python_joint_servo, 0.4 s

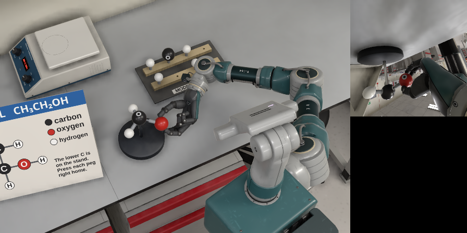R joints 61 49 -78 81 -32 78 -55, 499 -54 104, 5 98 17, -68 16 -72, 35, tips 15 21 124, 24 71 126, 6 70 125, -10 43 57, -22 42 52. Torso joints 742. Camera -275 477 1528, 45 -33 -83, -61 -79 -1
arm.servo_j([1.066, 0.853, -1.353, 1.410, -0.564, 1.353, -0.951])
arm.gripper.move(0.035)
arm.move_thumb(0.015, 0.021, 0.124)
arm.move_index(0.024, 0.071, 0.126)
arm.move_middle(0.006, 0.070, 0.125)
arm.move_ring(-0.010, 0.043, 0.057)
arm.move_little(-0.022, 0.042, 0.052)
torso.move(0.742)

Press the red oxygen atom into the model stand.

arm.servo_j([1.082, 0.822, -1.351, 1.389, -0.567, 1.350, -0.932])
arm.gripper.move(0.020)
arm.move_thumb(0.017, 0.044, 0.118)
arm.move_index(0.023, 0.059, 0.123)
arm.move_middle(0.006, 0.060, 0.121)
arm.move_ring(-0.010, 0.043, 0.056)
arm.move_little(-0.022, 0.042, 0.051)
